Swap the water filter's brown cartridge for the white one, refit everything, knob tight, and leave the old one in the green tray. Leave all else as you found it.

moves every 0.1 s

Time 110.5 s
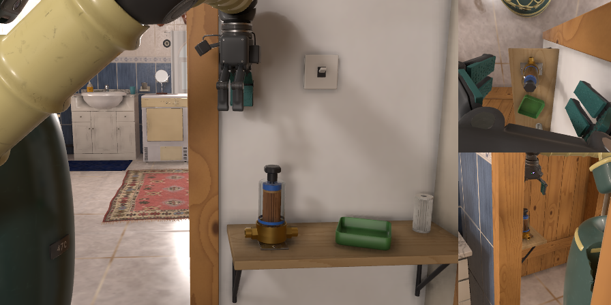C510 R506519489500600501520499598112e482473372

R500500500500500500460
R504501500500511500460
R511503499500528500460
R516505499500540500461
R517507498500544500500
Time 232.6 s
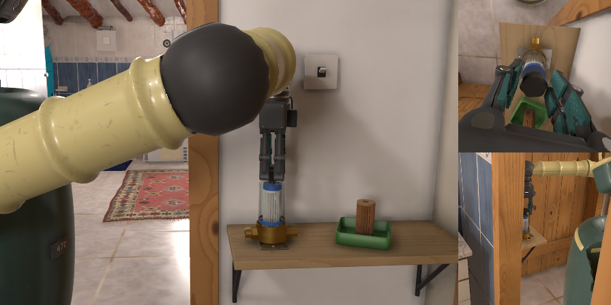C510 R525552488500600500505500600046e499502371

R500500500499448500500
R500500500499448500500
R500500501500462500500
R499500500500483500500
R499500500500496500500
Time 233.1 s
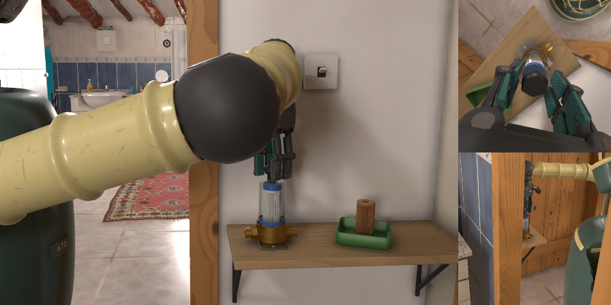C510 R525552487500600500444500583046e501510371

hold
R500500501500501500460
R500500500500501500460
R500500500500500500460
R500500501500501500466
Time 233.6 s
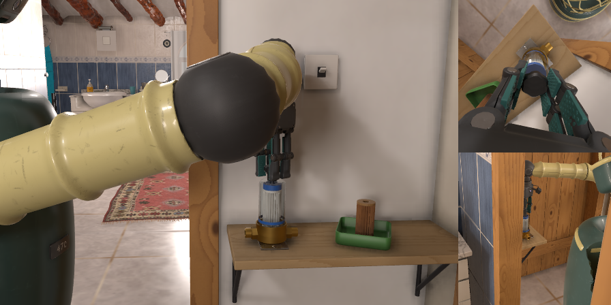C510 R525552487500600500444500583033e501509371

R500500501500503500500
R500500501500517500500
R499500501500537500500
R499501501500549500500
R499501501500551500500
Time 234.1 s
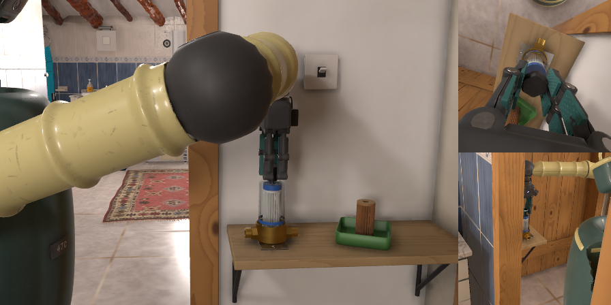C510 R526552487500600500498500600032e499504371

R499501501500552500500e493483501
R499501501500553500500
R499501501500553500500
R499501502500554500500
R499501502500555500500
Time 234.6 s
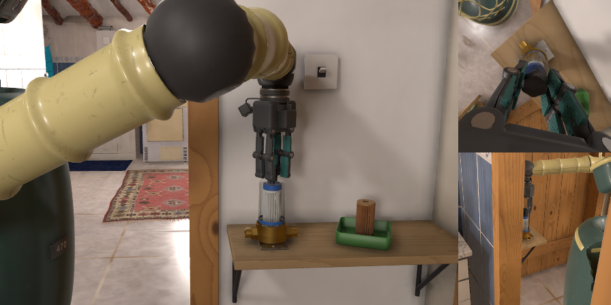C510 R525552487500600500583500556032e495493371

R499501502499555499500
R499501502499555499500
R499501502500556500500
R499501502500555499500
R499501502500555499500
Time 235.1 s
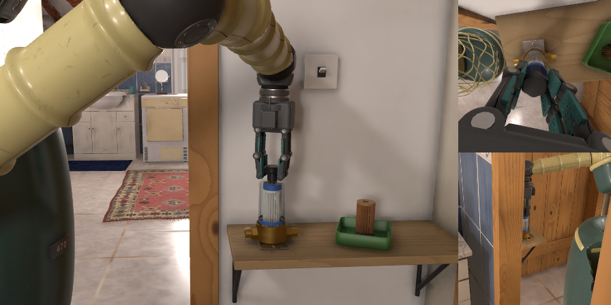C510 R525552487499600500590501457032e487479375

R500501502499555499500
R500501502499555499500
R500501502499556499500
R500501502499555499500
R500502501499553499500
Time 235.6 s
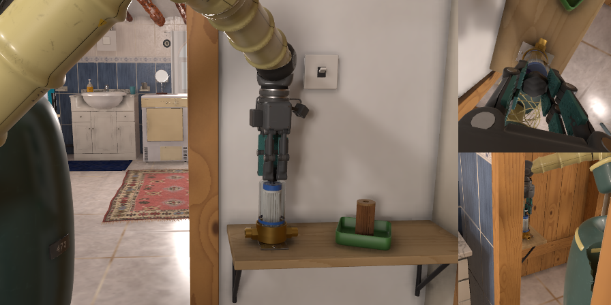C510 R525552487500600501509501400032e477465381

R500502501499550499500
R500502501499545500500
R500502501499539500500
R500502501499533500500
R500502501499526500500
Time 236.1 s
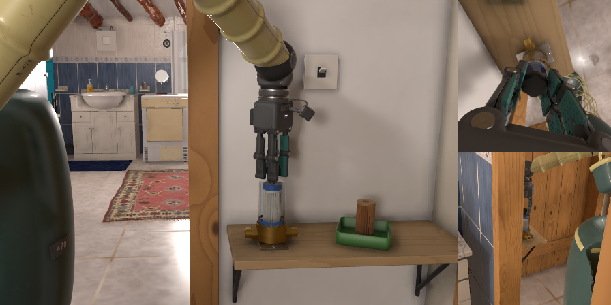C510 R525552487500600501440501420032e467454390

R500502500499518500500e489489515
R500502500499510500500
hold
hold
R500500500500500500500
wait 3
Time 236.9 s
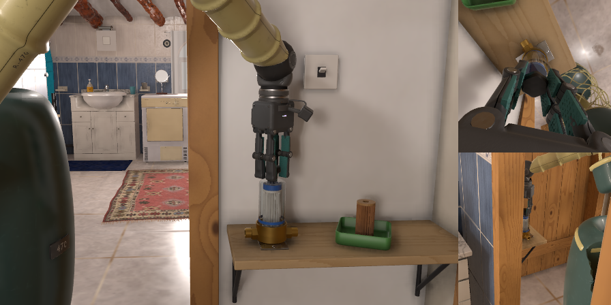C510 R525552487500600501432501427032e464451393

R500500500500500500527
hold
hold
hold
hold
hold
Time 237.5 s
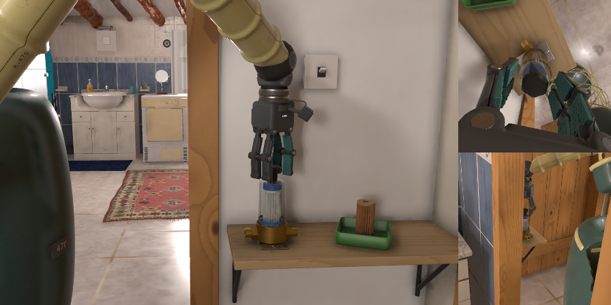C510 R525552487500600501432501427059e464451393

R500491500499501500500
R500480500e500501493
R499470498e503503483
R500466492e497499482
R501469481
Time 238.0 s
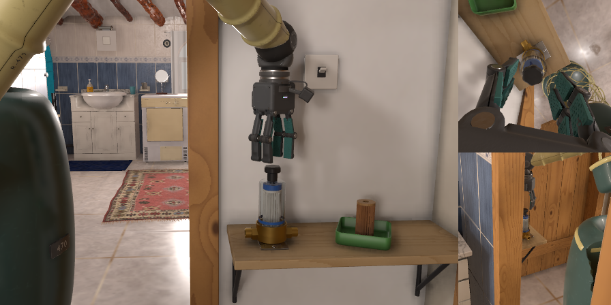C510 R525542486500600500431500428059e464451388

R501477471500500500540
R502486463500500500540
R503492461500500501540
R502496469500500501527
R501498478
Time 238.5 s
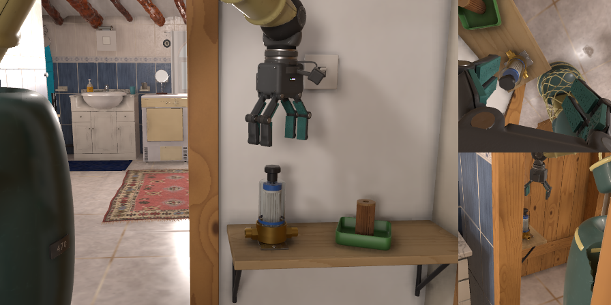C510 R526533468500600501431500428109e458449372

R500500489499500500500
R500500497
hold
hold
hold
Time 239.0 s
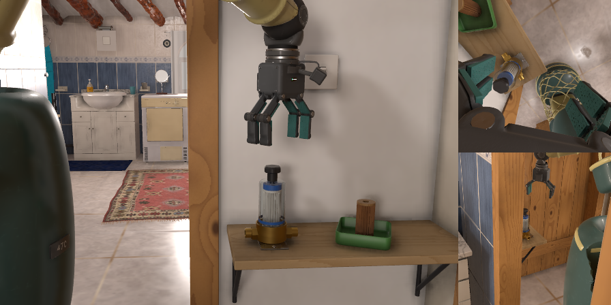C510 R527533465500600500431500428111e458449370

hold
hold
hold
hold
hold
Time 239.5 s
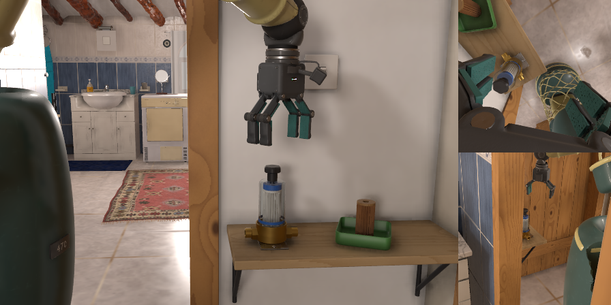C510 R527533465500600500431500428111e458449370

hold
hold
hold
hold
hold
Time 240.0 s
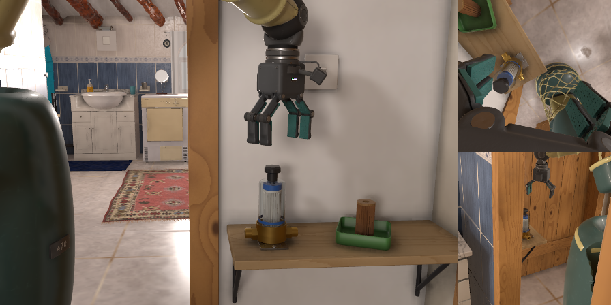C510 R527533465500600500431500428111e458449370

done
